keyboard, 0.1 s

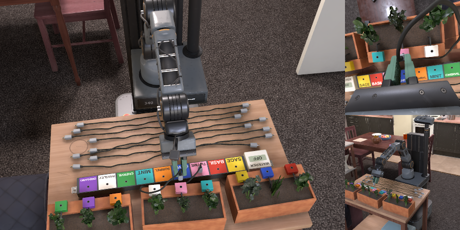R 21 960 549, 8 84 -54, -99 1 -14, 12. Base. Camera 1886, 0 79 61, 100 0 0

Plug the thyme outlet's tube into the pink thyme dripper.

> f3 s1 x12
